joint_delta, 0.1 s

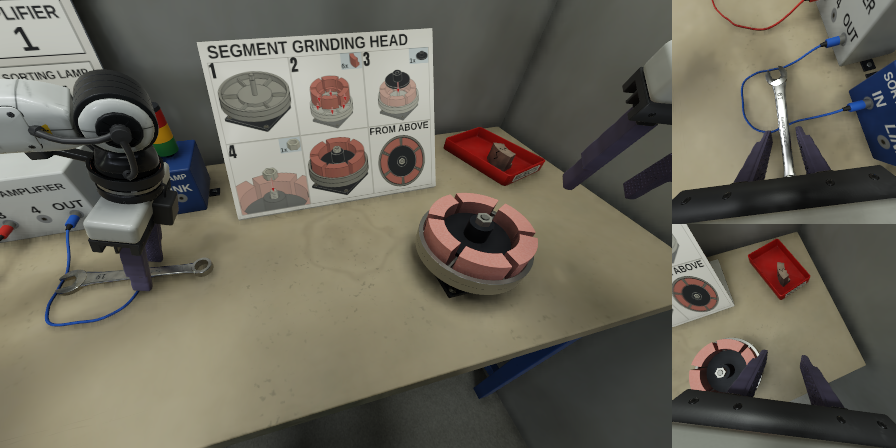R joints -15 112 39 120 -78 88 61, 416 -369 1011, 34 -12 -93, -33 -94 0, 60. L joints 111 45 -111 111 -85 98 157, 419 277 867, -3 33 -94, 100 8 0, 44. Torso joints 257. Base. Head -3 46. Camera 151 -5 1227, 70 -4 -72, -6 -100 0

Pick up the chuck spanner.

L500500500500500500500460 B500500500 E499500
